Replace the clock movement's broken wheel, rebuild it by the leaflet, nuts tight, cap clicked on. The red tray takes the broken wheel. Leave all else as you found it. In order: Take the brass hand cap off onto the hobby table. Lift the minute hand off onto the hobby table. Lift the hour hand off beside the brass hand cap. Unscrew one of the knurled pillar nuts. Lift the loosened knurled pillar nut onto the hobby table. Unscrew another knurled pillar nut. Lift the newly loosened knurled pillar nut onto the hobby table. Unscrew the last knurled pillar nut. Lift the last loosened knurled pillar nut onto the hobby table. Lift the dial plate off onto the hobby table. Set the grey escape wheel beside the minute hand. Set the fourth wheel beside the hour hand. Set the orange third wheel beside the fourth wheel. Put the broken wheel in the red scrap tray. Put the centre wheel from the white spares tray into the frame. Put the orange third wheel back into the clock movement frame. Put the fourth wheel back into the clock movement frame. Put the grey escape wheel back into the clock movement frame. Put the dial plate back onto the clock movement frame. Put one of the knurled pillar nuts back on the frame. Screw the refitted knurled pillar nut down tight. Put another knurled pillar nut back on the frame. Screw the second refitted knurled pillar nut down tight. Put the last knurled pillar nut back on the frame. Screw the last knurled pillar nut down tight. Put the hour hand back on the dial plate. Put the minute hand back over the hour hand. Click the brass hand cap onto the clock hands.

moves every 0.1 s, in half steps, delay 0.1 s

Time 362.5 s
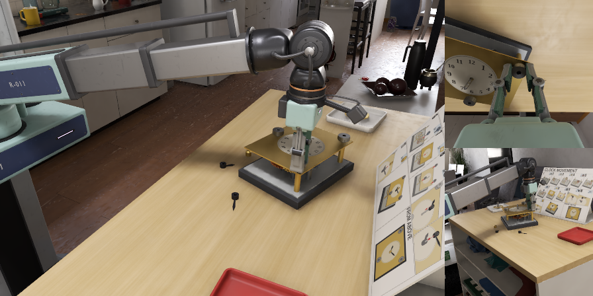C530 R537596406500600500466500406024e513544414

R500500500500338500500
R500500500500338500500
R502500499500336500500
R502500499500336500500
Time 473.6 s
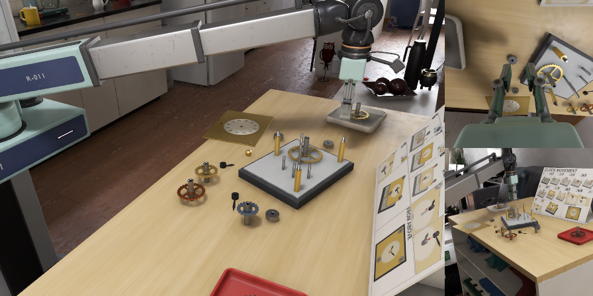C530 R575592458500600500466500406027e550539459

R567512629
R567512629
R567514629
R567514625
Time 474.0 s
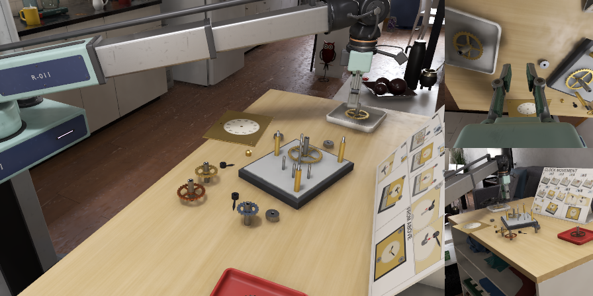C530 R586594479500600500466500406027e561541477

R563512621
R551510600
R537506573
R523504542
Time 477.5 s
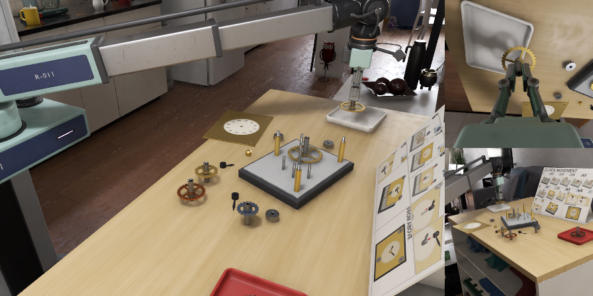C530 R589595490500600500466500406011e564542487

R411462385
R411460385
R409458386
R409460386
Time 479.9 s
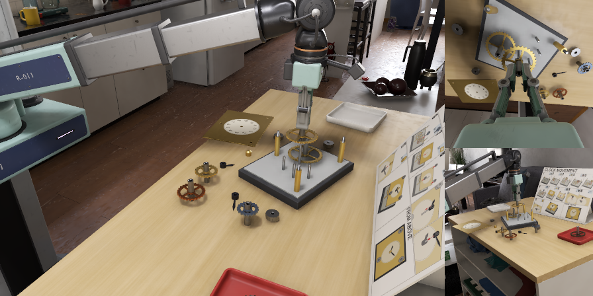C530 R542587430500600500466500406011e518535435

R500574500
R500566500
R500552500
R500534500
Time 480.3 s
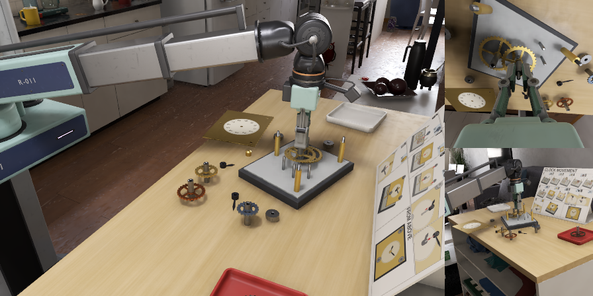C530 R542599430500600500466500406011e518545435

R500518500
hold
hold
hold
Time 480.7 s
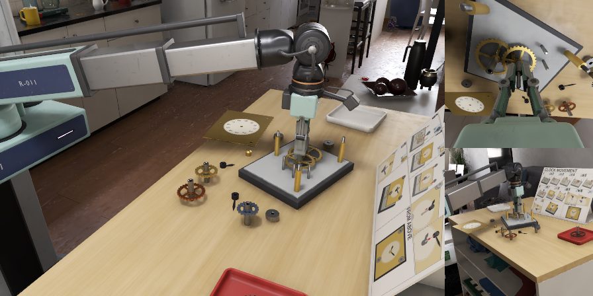C530 R542602430500600500466500406011e518549435

R500500500500500500516
hold
hold
hold
hold
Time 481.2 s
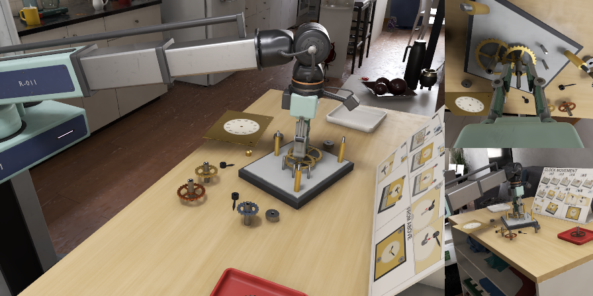C530 R542602430500600500466500406027e518549435

hold
R500484500
R500464500
R500434500
R497416499
R486420494
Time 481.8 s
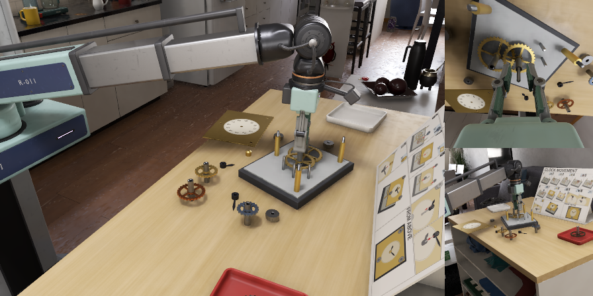C530 R542597430500600500466500406027e518545435

R467438488
R438470479
R412496468
R390514460
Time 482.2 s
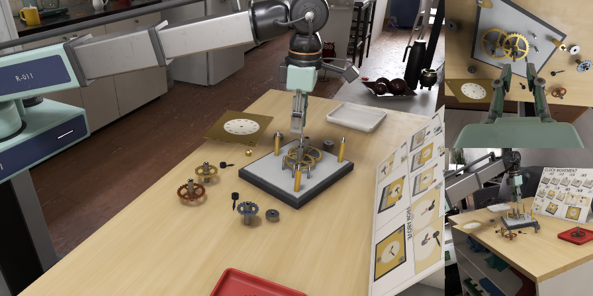C530 R538586429500600500466500406027e514535433

R375522454
R365526452
R362528451
R362530450
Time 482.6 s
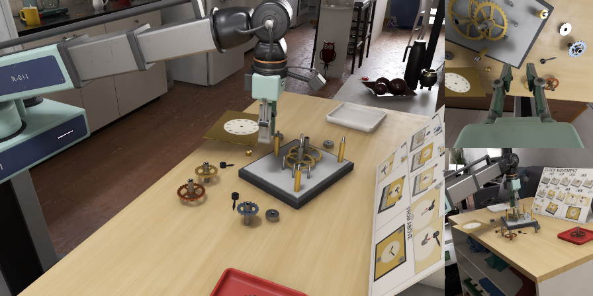C530 R522589423500600500466500406027e495538428

R363530449
R364530450
R371528454
R393522462
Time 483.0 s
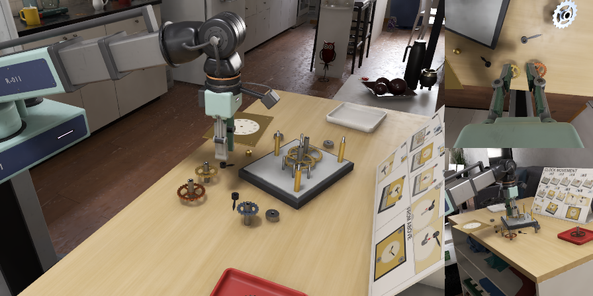C530 R497594414501600500466500406027e474543422

R421516472
R455510483
hold
hold
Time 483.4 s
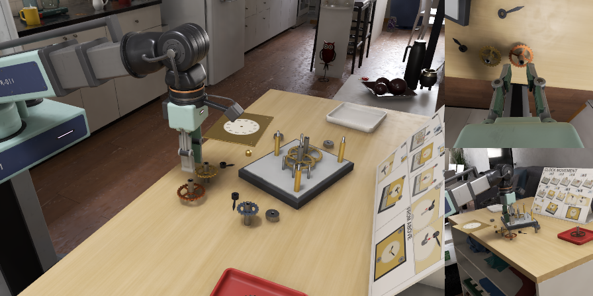C530 R482597409501600500466500406027e460546418

hold
hold
R500514500
R500530500
R502548499
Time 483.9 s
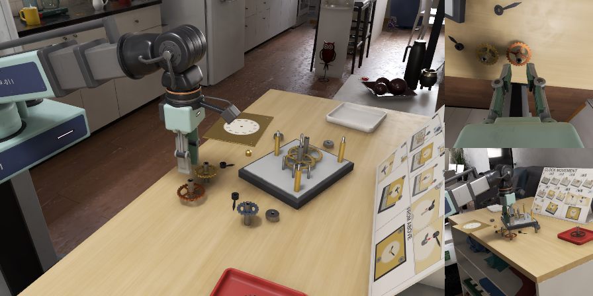C530 R481598409500600500466500406027e459547418

R502556499
R500550500
R500538500
hold
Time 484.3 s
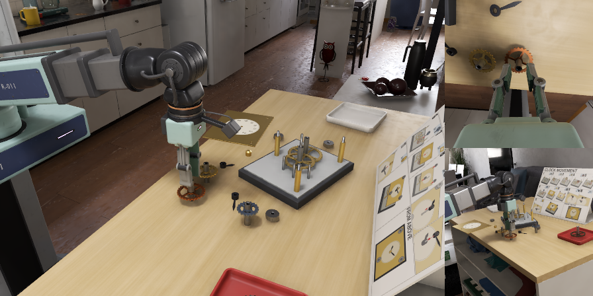C530 R482606409500600500466500406027e459553418

R500510500
hold
R500502500500500500473
hold
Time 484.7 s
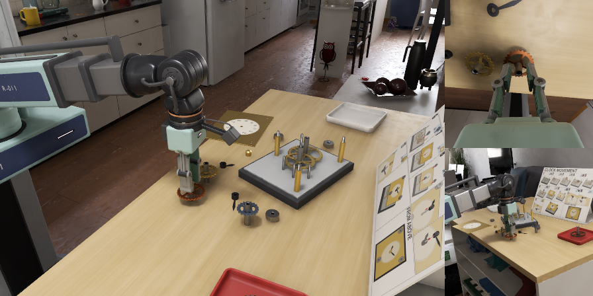C530 R482608409500600500466500406027e459555418

hold
hold
hold
hold
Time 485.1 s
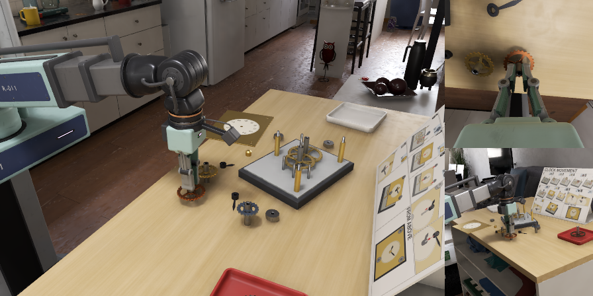C530 R482608409500600500466500406011e459555418

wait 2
R500484500
R503468501
R509438504
R523418508
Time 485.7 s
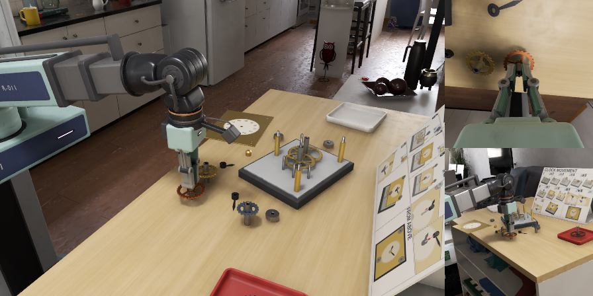C530 R482607409500600500466500406011e459554418

R545414517
R568422525
R592438532
R610448540
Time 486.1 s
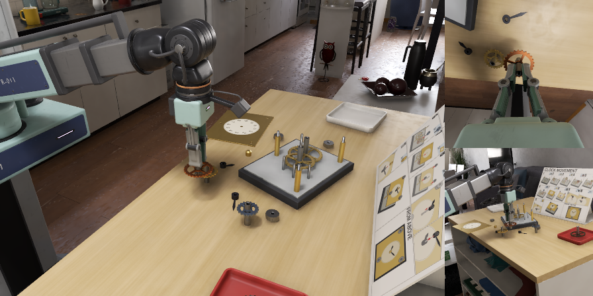C530 R488594411500600500466500406011e465543420

R621454544
R625458546
R625458546
R625460546
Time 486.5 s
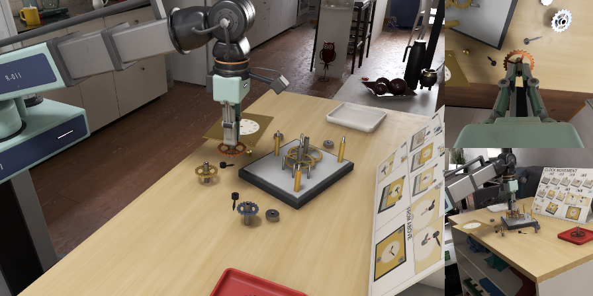C530 R506586417500600500466500406011e483536424

R619462545
R608466540
R582478531
R556494520
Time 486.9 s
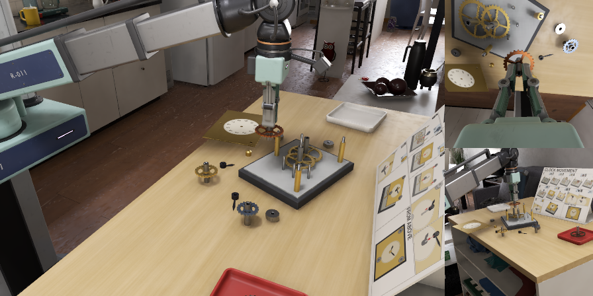C530 R525580424500600500466500406011e502530430

R531524511
R514550506
R504560503
R500556500
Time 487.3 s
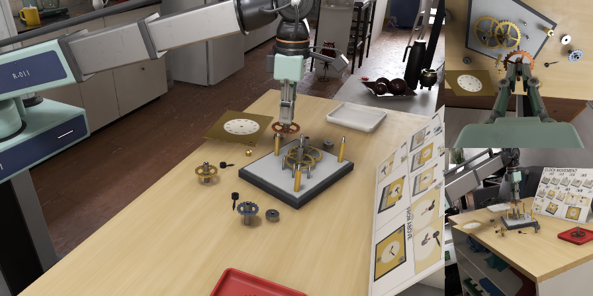C530 R532582427500600500466500406011e509531431

R500538500
hold
hold
hold
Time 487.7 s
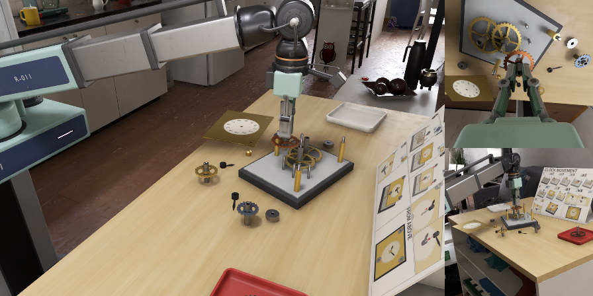C530 R532589427500600500466500406011e509538432

hold
R500508500
R500518500
R500526500
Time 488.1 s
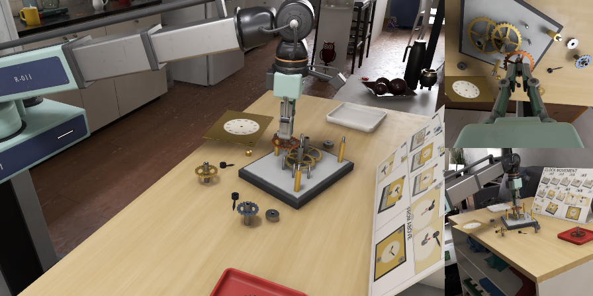C530 R533590427500600500466500406011e509538432

R499534498
R499544498
R500554500
R500550500
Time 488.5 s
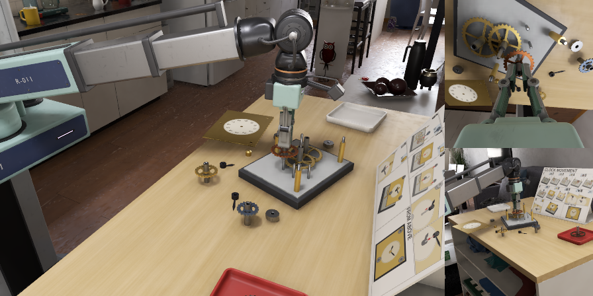C530 R532596426500600500466500406011e508543431

R500538500
R500520500
R500510500
hold
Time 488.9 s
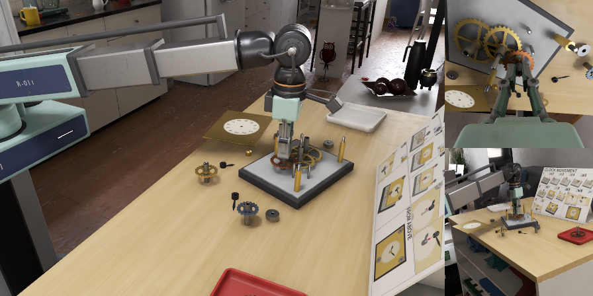C530 R533601427500600500466500406011e508549432

hold
hold
R500500500500500500516
hold
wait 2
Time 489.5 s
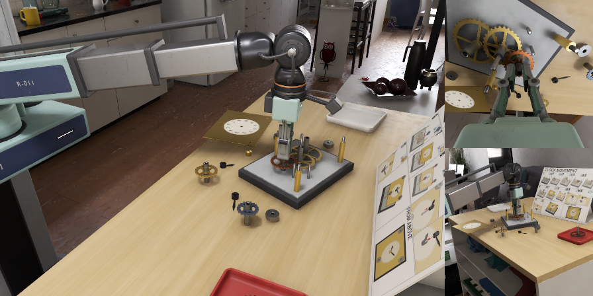C530 R533602427500600500466500406020e508549432

hold
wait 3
R500486500
R500468500
R500440500
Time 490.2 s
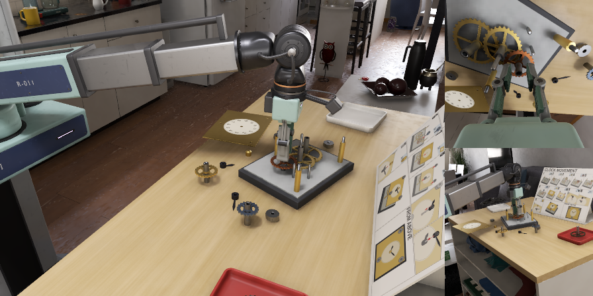C530 R533602427500600500466500406027e508549432

R498422501
R496424500
R488444499
R467470497
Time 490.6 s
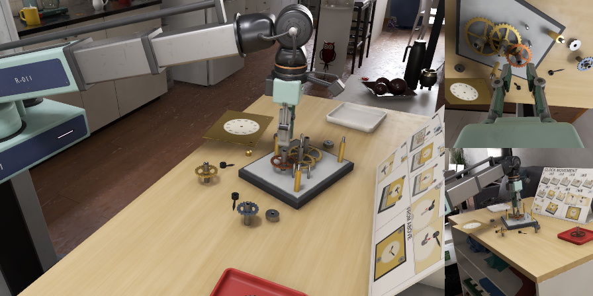C530 R532591427500600500466500406027e508540432

R440494498
R410512497
R386526495
R373532496
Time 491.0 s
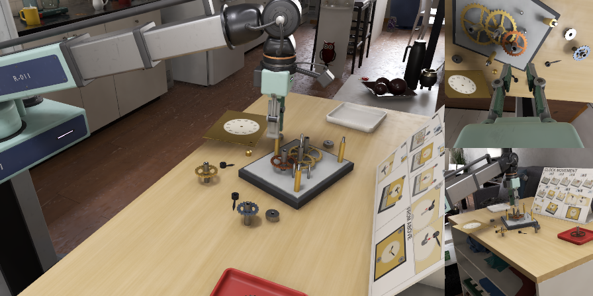C530 R525588426500600500466500406027e501537431

R366534495
R367534494
R375532495
R399528498
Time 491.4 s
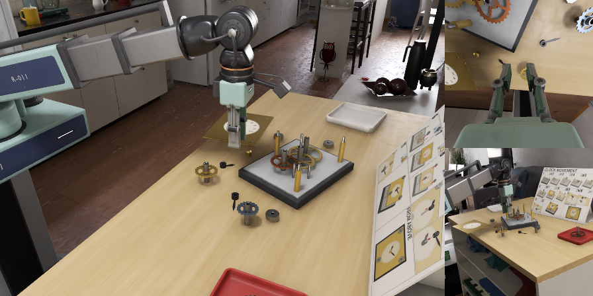C530 R504593426501600500466500406027e480542431

R426520497
R456512499
hold
hold
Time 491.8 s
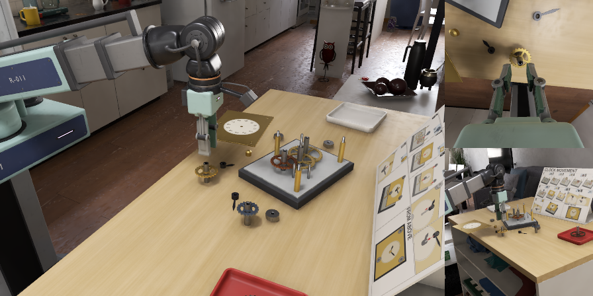C530 R490597425501600500466500406027e466546432

hold
hold
R500514500
R502530499
R502548499
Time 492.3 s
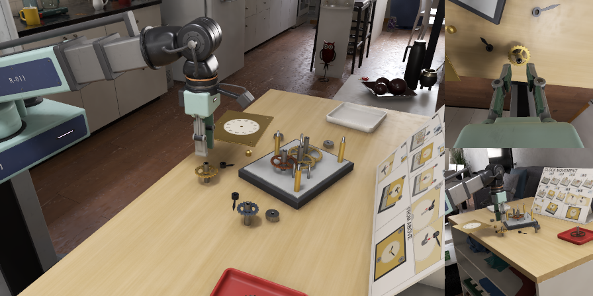C530 R489598425500600500466500406027e465547432

R501556497
R499550498
R500538500
R500522500
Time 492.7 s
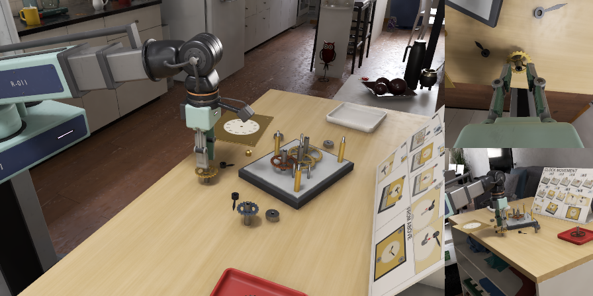C530 R489605425500600500466500406027e465553432

hold
R500504500
R500502500500500500473
hold
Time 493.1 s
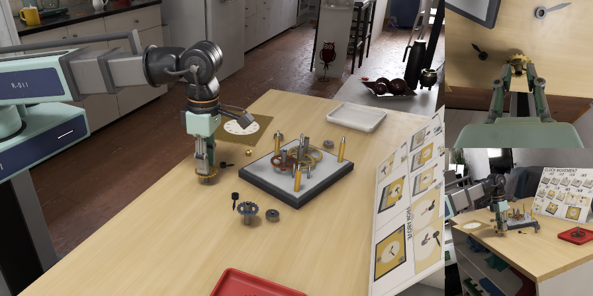C530 R489608425500600500466500406027e465555432

hold
hold
hold
hold
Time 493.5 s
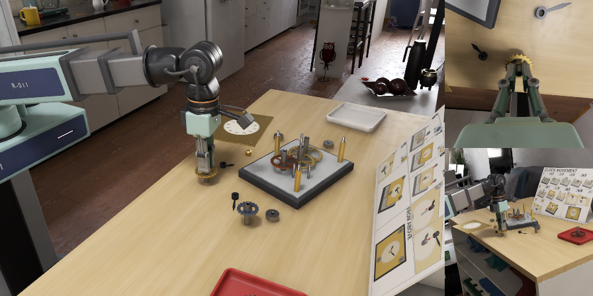C530 R489609425500600500466500406011e465556432

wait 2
R500482500
R504464500
R524444498
R549432494
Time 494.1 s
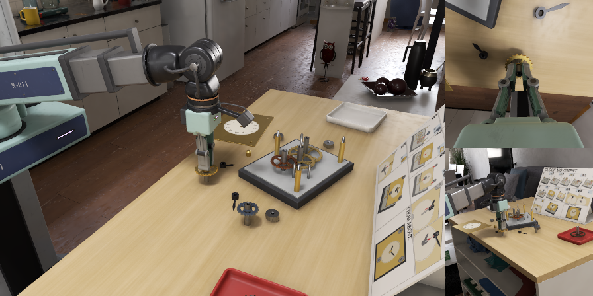C530 R489606425500600500466500406011e465554432

R583428489
R608430485
R625432483
R632434483
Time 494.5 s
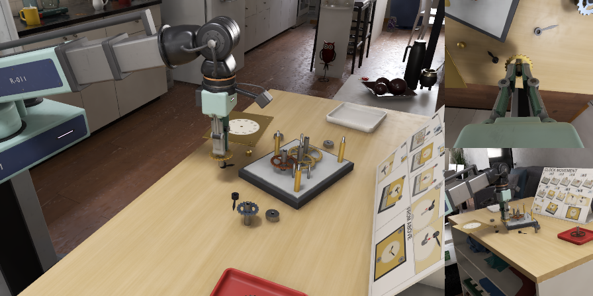C530 R500596424500600500466500406011e476544430

R638438482
R638446482
R627458484
R609470487
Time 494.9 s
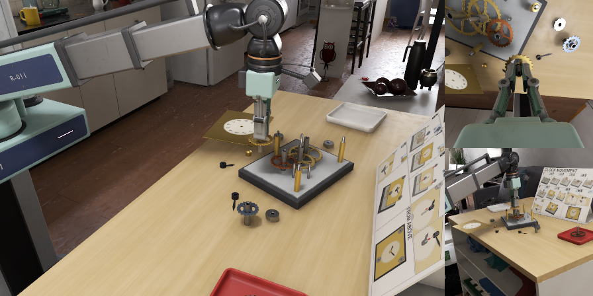C530 R522586421500600500466500406011e498535426

R575494491
R545518494
R520538499
R506546499
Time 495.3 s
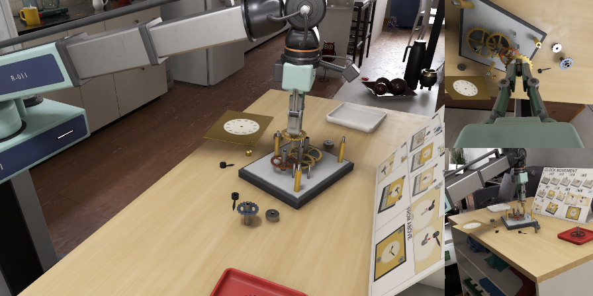C530 R536583419500600500466500406011e512532424

R502534499
R500520500
hold
hold
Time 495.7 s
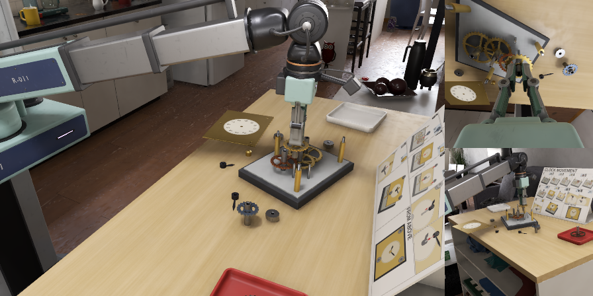C530 R537589418500600500466500406011e513538424

R500500500
hold
R500500500
R500508500
R502518499
R502526499
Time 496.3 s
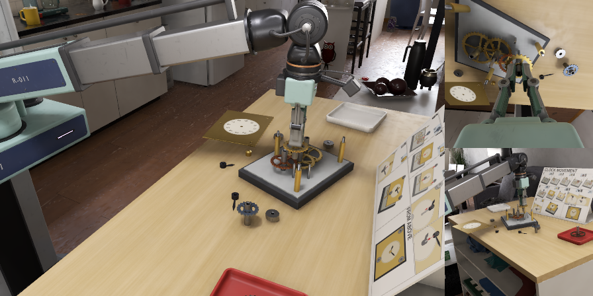C530 R537590419500600500466500406011e513538424

R502532499
R500544500
R500554500
R500552500
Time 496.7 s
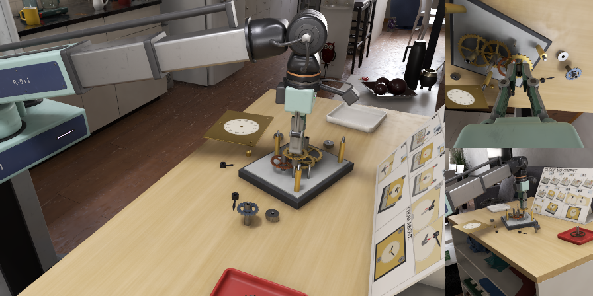C530 R537595418500600500466500406011e513542424

R500538500
R500520500
R500510500
hold
